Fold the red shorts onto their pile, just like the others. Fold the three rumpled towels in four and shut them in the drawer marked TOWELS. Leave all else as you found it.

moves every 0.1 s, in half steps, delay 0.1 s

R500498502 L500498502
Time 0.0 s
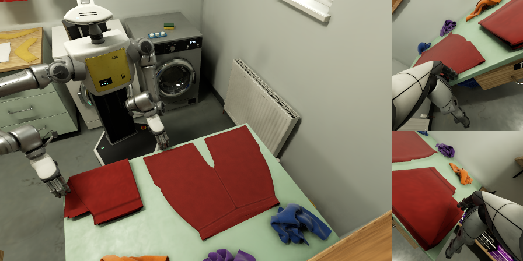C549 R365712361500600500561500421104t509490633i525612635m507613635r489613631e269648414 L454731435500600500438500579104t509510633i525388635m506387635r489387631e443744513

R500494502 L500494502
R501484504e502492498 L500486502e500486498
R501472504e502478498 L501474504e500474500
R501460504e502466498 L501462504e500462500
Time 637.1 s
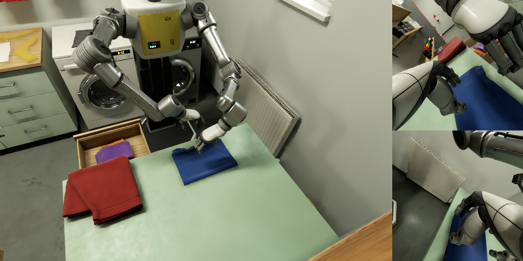C549 R501705438503600501592497539050t513518634i524584635m506584635r488584632e411602426 L519706408497600499592503539050t513482634i525416636m507417635r489416631e552664499

B533500496
B524500497
B513500499
L499494506
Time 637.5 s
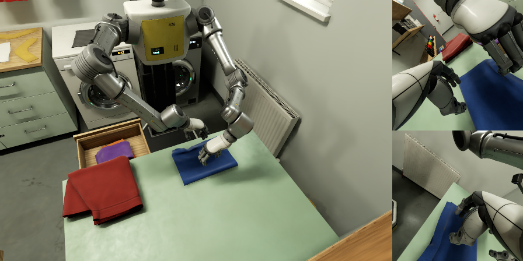C549 R506706424503600502593496538050t513518634i524584635m506584635r488584632e415601414 L524706393497600499593503538050t513482634i525416636m507417635r489416631e558664486

hold
hold
hold
hold
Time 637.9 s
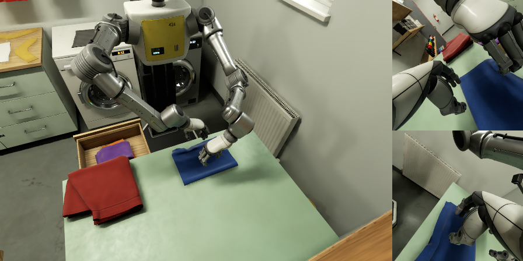C549 R506705423503600501593497538050t513518634i524584635m506584635r488584632e415601413 L524705392497600498593503538050t513482634i525416636m507417635r489416631e558664485

hold
hold
hold
hold
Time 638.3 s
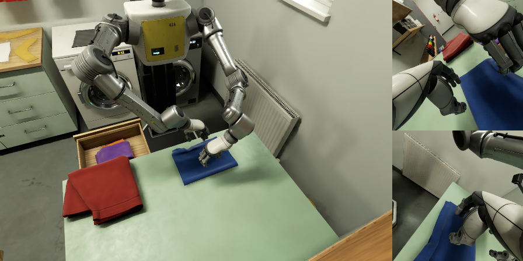C549 R507706422503600502593496538050t513518634i524584635m506584635r488584632e416602413 L524706391497600499593503538050t513482634i525416636m507417635r489416631e558664485

hold
R504506501 L501504504
R507514505 L501512506
R511522506 L504522507
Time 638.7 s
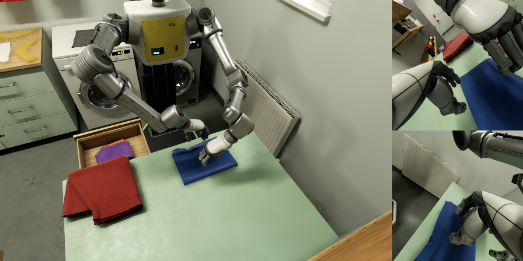C549 R507706422503600502593496538050t513518634i524584635m506584635r488584632e416602413 L524706392497600499593503538050t513482634i525416636m507417635r489416631e558664485

R515526505 L504526507
R517532505500498500500 L504532509500498500500
R515534505 L504534509
R513536506 L504536509
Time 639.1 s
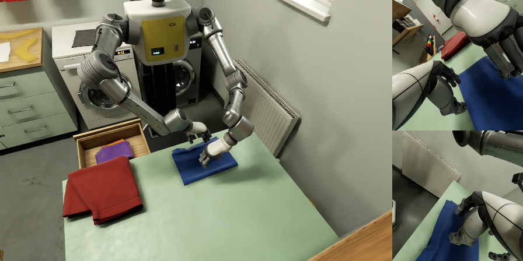C549 R510712423503600502592497538050t513518634i524584635m506584635r488584632e419607413 L525712393497600499592503538050t513482634i525416636m507417635r489416631e558667487

R513536504498498498500 L504536507
R509538504 L501536506498498500500
R507538503 L501536506
R503538504 L501536504
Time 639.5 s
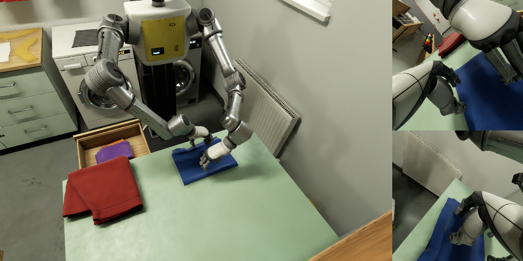C549 R513720423503600501592497539050t513518634i524584635m506584635r488584632e422615413 L526720394497600499592504539050t513482634i525416636m507417635r489416631e557670488

R503536504 L501536504
R500534502 L499536504
R498532502 L498532502
R498526502 L498526502
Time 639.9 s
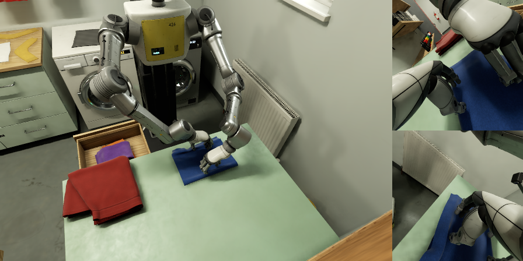C549 R513727423503600501592497539050t513518634i524584635m506584635r488584632e424622414 L526727394496600498592504539050t513482634i525416636m507417635r489416631e554672489

R498518502 L498518502
R500510502
L501506504
Lm500499500
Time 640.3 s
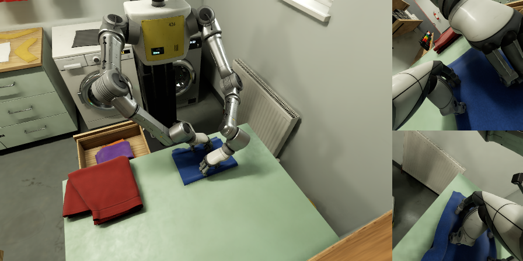C549 R513731423503600501592497539050t513517634i524583635m506583635r488584632e424626414 L526731394497600498592504539050t513483634i525416636m507417635r489416631e553672488

Rt500501500
Rt500502500i501499500m500499500r500498500 Lt500499500i500502499m500501500r500502500
Rt501505500i500496500m500495500r500495500 Lt501496501i500505500m500504501r500505500
Rr500495500 Lm500504500
Ri500496500m500495500r500495500 Li500504500m500505500r500505500
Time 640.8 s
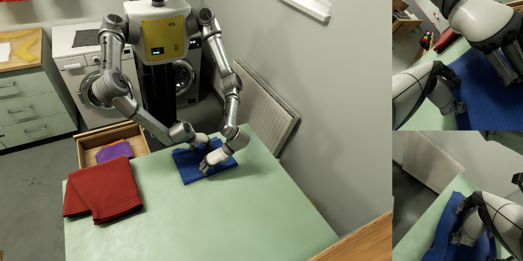C549 R513731423503600501592497539047t513518634i525582635m506581635r488581632e425626414 L526731394497600498592504539047t513482634i525418635m507419635r489419631e553672488

Ri500496500m500495500r500494500 Lt501494500i500506500m500505500r500505500
Rt501505500i500496500m500495500r500494500 Lm500505500r500505500
Ri500496500m500495500r500494500 Lt501494499i500505500m500505500r500505500
Ri500496500m500495500r500494500 Lt501494500i500506500m500505500r500505500
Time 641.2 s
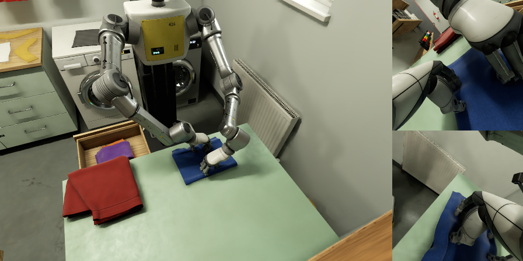C549 R513731423503600501592497539041t513519634i525577635m506576635r488574632e425626414 L526731394497600498592503539039t514479635i525424636m507424635r489425631e553672488

Rt501505500i500496500m500495500r500494500 Lt501494500i500506500m500505500r500505500
Rt501505500i500496500m500495500r500494500 Li500506500m500505500r500505500
Rt501506500i500496500m500495500r500494500 Lt501494500i500506500m500505500r500505500
Rt501506500i500496500m500495500r500494500 Lt501494500i500507500m500505500r500505500
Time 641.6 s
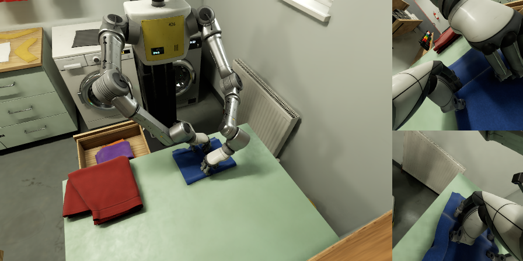C549 R513731423503600501592497539034t514521634i525572635m506571635r488567632e425626414 L526731394497600498592504539030t514475635i525429636m507430635r489431631e553672488

Rt501506500i500496500m500495500r500494500 Lt501493499i500507499m500505500r500505500
Rt501506500i500496500m500495500r500494500 Lt501493499i500507499m500505500r500505500
Rt501507500i500496500m500495500r500494499 Lt501494499i500507499m500505500r500506500
Rt501507500i500496500m500495500r500494499 Lt501495500m499505500r500506500
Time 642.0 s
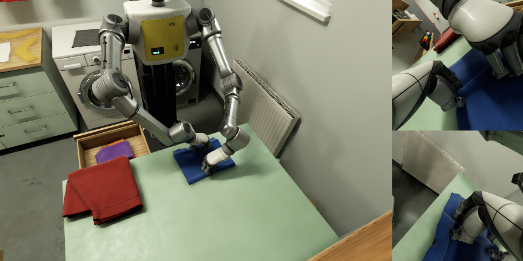C549 R513731423503600501592497539025t514525634i525567635m506565635r488560632e425626414 L526731394497600498592504539018t515470634i525436636m507436635r489437632e553672488

Rt501507500i500496501m500495500r500494500 Lt501495500i500506500m499505500r500506500
Rt501508500i500496501m500495500r500495500 Lt500499500i500506500m500505500r500506500
Rt501503500i500495500m500494500r500495500 Li500506500m500506500r500506500
Ri500493499m500494499 Lm500506499r500506499
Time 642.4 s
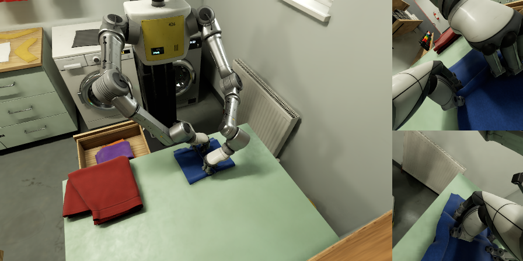C549 R514731423503600501592497539018t515528635i525564636m506561636r488555632e425625414 L526731394497600498592504539014t515470635i525440636m507439636r489443632e553672488

Ri500493499m500494499 Li499502499m500507499
Ri500493499m500493499 Lt501495500i499504499m500502499
Ri500494499 Lt502479495i497512496m499506497r500501500
Ri500493499m500499499 Lt504464486i495521491m499510494
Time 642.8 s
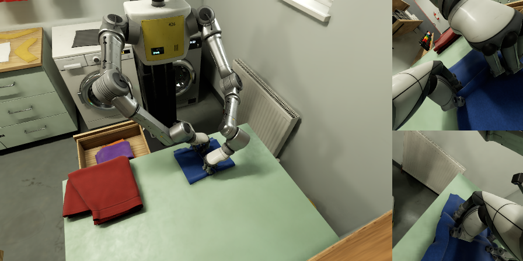C549 R514731423503600501592497539013t515528635i525557636m506556637r488552632e425626414 L526731394497600498592504539012t515471635i525442636m507443636r489449631e553672488

Rt501507499i499496499m500497498 Lt506454478i493528486m499515492
Rt503524494i497491496m500493496 Lt506456479
Rt505539486i495484492m499488495 Lt506457479i492523488
Rt507549477i495478487m499485492 Lt506456478i492524487m496515493
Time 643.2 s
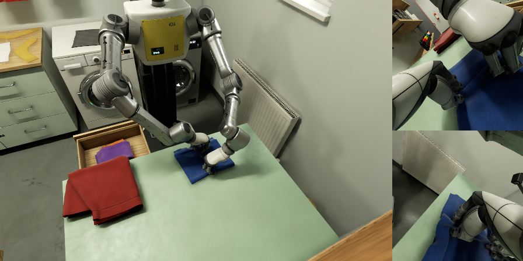C549 R514731423503600501592497539009t515530635i524553635m507556636r488553632e425626414 L526731394497600498592504539004t516466634i526447635m510444635r489448632e553672488

Rt506546478i495479488m498484492 Lt506456478
Rt506543479i494480489 Lt506456478
Rt506542479i495478488 Lt506456478
Rt506543479i494476488m498484492 Lt506456478
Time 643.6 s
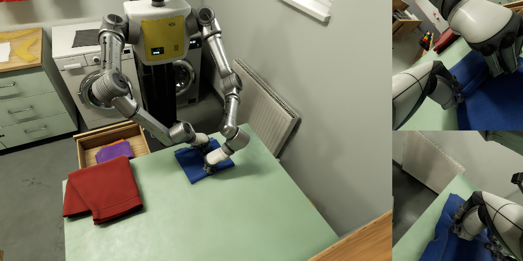C549 R514731423503600501592497539002t516535634i524554635m508554636r488553632e424626414 L526731394497600498592504539003t516466634i525447635m503446635r489449631e553672488

Rt506543478 Lt506456478
Rt506543478 Lt506456478
Rt506544478i493476488 Lt506456478
Rt506545478 Lt506456478
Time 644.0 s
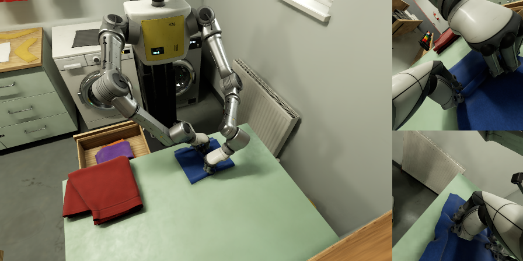C549 R514731423504600501592496539002t516535634i525552635m508554636r488553632e424626414 L526731394497600498592504539003t516466634i525447635m503446635r489449631e553672488

R496506503t506545478 L502506502t506456478
R496496503t506546477i493477487 L502496502t506456478
R496486503t506546477 L502484502t506456478
R497470505t506546477 L502470502500498500500t506456478
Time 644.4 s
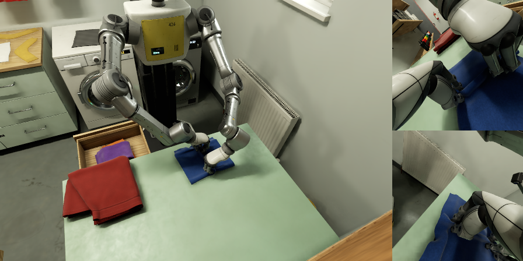C549 R514730423503600501592496539002t516535634i525552635m508554636r488553632e424625414 L526730394497600498592504539003t516466634i525447635m503446635r489449631e553672488

R497456505t506546477m497484491 L500454502t506456478
R497444505t506546477 L501444504t506456478i492525486
R499442504t506546477 L501440504t506456478
R498442502t506545477 L500440502t506456478
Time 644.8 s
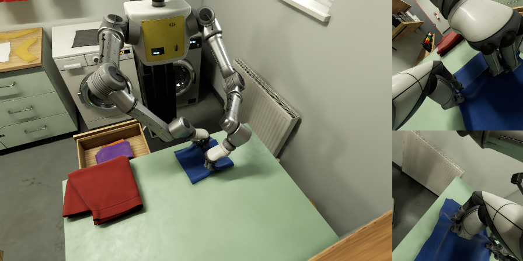C549 R513723423504600501592496539002t516535634i525553635m508554637r488553632e423618414 L526723394497600498592504540003t516466634i525447635m503446635r489449631e556672489

R498444502t506545477 L500440500t506456478i492525487m503514493
R499440504t506545477 L500438502t506456478
R499436504t506545477 L501434504t506455478
R500434508t506545477 L501430506t506454477m501515492
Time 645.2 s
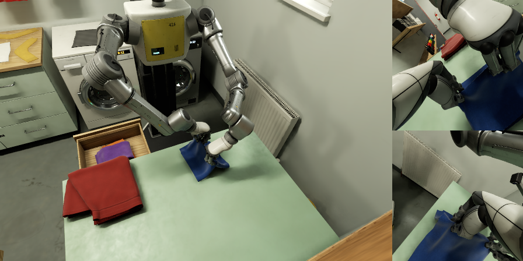C549 R513709423504600501592496539002t516536635i525553635m508554637r488553632e422607414 L526710394497600498592504540003t516466634i525448635m504446635r489449631e559669489

R498436511t506545477 L499430506t506454477
R498440511t506545477 L500436508t506454477m500516492
R498446513t506545477 L500442510t506454477
R499456515t506545477 L503452514t506453477
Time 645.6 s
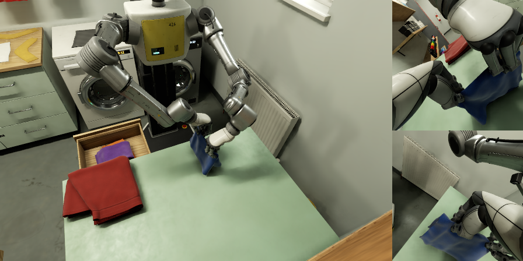C549 R513697425504600501592496539002t516536635i525553635m508554637r488553632e421595415 L526697396497600498592504540003t516466634i525448635m508446636r489448632e562665488

R501464518t506545477 L503460518t507453477
R505472527t506545477 L509468527t507453477
R514476538t506545477 L515474536t507453477
R520480551t506545477 L522476549t507453477
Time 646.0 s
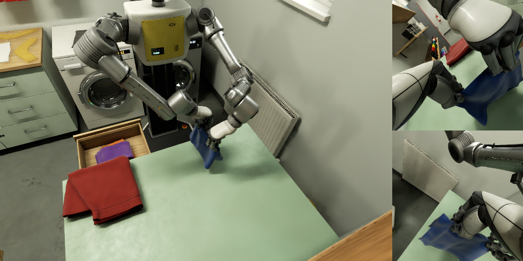C549 R514690429503600501592496539002t516536635i525553635m508554637r488553632e421588417 L527690400497600498592504540003t516466635i525448635m507446636r489448632e566664490

R526480558500498500500t506545477 L526480558t507453477
R527484564t506545477 L528482562t507453476
R527488564t506545477 L528486562t507453476
R524494560t506545477 L526490560t507453476
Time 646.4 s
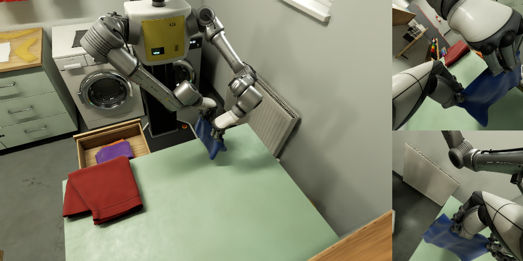C549 R520686440503600501592497540002t516536635i525553635m508554637r488553632e427584419 L532686411497600498592504540003t516465635i525447635m507446636r489448632e572666498

R522496559t506545477 L523496557t507453476
R519498555t506545477 L521498555t507453476
R519498555t506545477 L523496553t507453476
R519498555t506545477 L521496553t507453476
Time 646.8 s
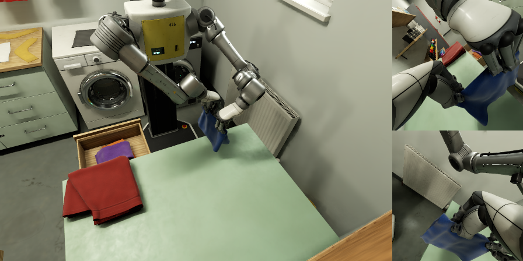C549 R524686452503600501592497540002t516536635i525553635m508554637r488553632e434582421 L537686423497600498592504540003t516465635i525447635m507446636r489448632e579669508

R519498555t506545477 L521498553t507453476
R519500555t506545477 L519498553t507453476
R517500556t506545477 L519496553t507453476
R517498554t506545477 L518496551t507453476
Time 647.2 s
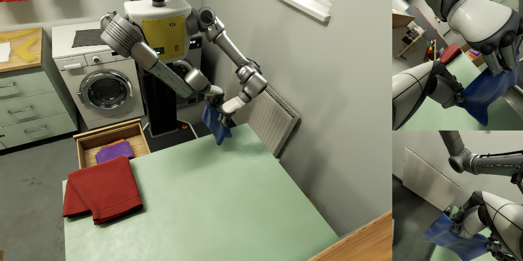C549 R528686461503600501592497540002t516536635i525553635m508554637r488553632e441582424 L541686432497600498592504540003t516465635i525447635m507446636r489448632e583671518

R514498550t506545477 L516496548t507453476
R512498540t506545477 L514498538t507453476
R508500531t506545477 L510498529t507453476
Rt506545477 Lt507453476
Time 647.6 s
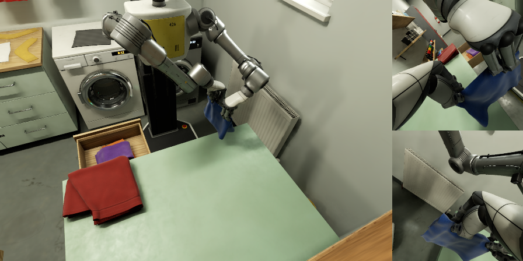C549 R532686471503600501592497540002t516536635i525553635m508554637r488553632e448581427 L545686442497600498592504540003t516465635i525447635m507446636r489448632e587672527

Rt506545477 L499498504t507453476
R496498503t506545477 L498496500t507453476
Rt506545477 Lt507453476
Rt506545477 Lt507453476
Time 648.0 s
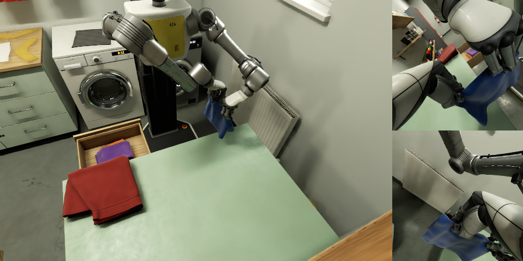C549 R533686472503600501592497540002t516536635i525553635m508554637r488553632e449581428 L545686443496600498592504540003t516465635i525447635m507446636r489448632e588672529

Rt506545477 Lt507453476
Rt506545477 Lt507453476
Rt506545477 Lt507453476
Rt506545477 Lt507453476
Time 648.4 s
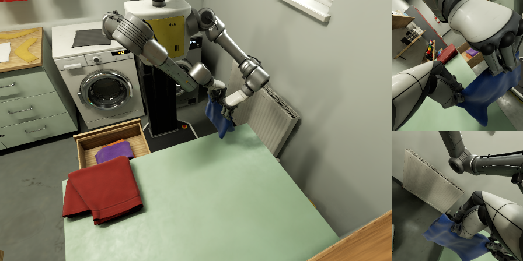C549 R533686473503600501592497540002t516536635i525553635m508554637r488553632e449581428 L546686443496600498592504540003t516465635i525447635m507446636r489448632e588672529

Rt506545477 Lt507453476
Rt506545477 Lt507453476
Rt506545477 Lt507453476
Rt506545477 Lt507453476
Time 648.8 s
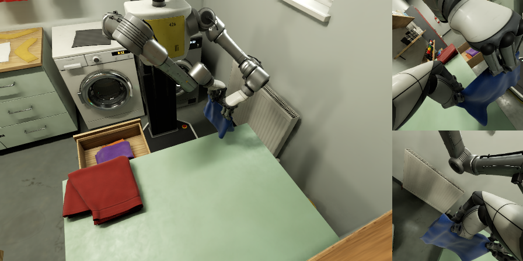C549 R533686473503600501592497540002t516536635i525553635m508554637r488553632e449581428 L545686443496600498592504540003t516465635i525447635m507446636r489448632e588672529

Rt506545477 Lt507453476
Rt506545477 Lt507453476
Rt506545477 Lt507453476
Rt506545477 Lt507453476
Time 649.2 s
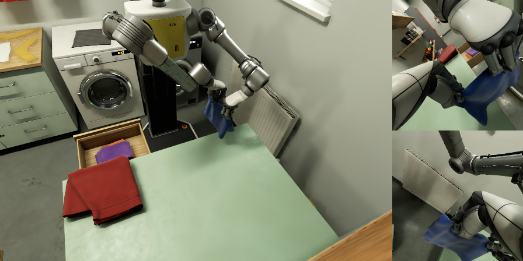C549 R533686473503600501592497540002t516536635i525553635m508554637r488553632e449581428 L545686443496600498592504540003t516465635i525447635m507446636r489448632e588672529

Rt506545477 Lt507453476
Rt506545477 Lt507453476
Rt506545477 Lt507453476
Rt506545477 Lt507453476
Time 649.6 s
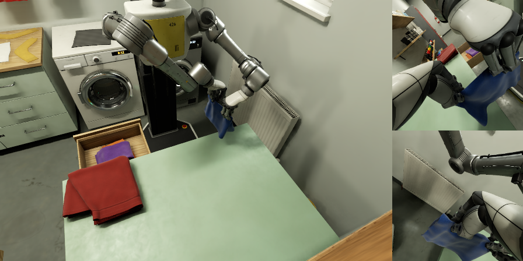C549 R533686473503600501592497540002t516536635i525553635m508554637r488553632e449581428 L545686443496600498592504540003t516465635i525447635m507446636r489448632e588672529

Rt506545477 Lt507453476
Rt506545477 Lt507453476
Rt506545477 Lt507453476
Rt506545477 Lt507453476
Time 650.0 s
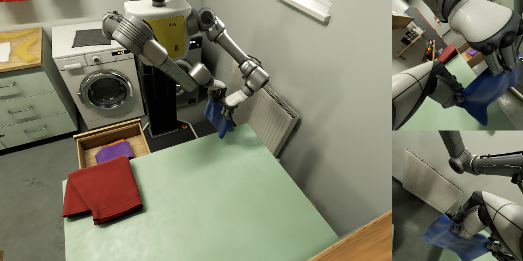C549 R533686473503600501592497540002t516536635i525553635m508554637r488553632e449581428 L545686443496600498592504540003t516465635i525447635m507446636r489448632e588672529

Rt506545477 Lt507453476
Rt506545477 Lt507453476
Rt506545477 Lt507453476
Rt506545477 Lt507453476
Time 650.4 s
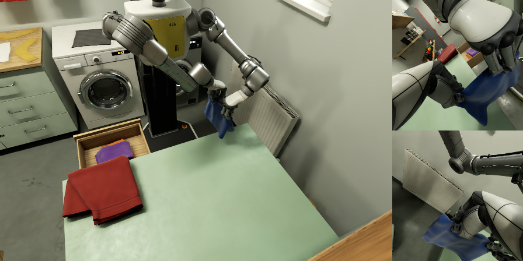C549 R533686473503600501592497540002t516536635i525553635m508554637r488553632e449581428 L545686443496600498592504540003t516465635i525447635m507446636r489448632e588672529

Rt506545477 Lt507453476
Rt506545477 Lt507453476 B499498500
Rt506545477 Lt507453476 B497491500
Rt506545477 Lt507454476 B493481500
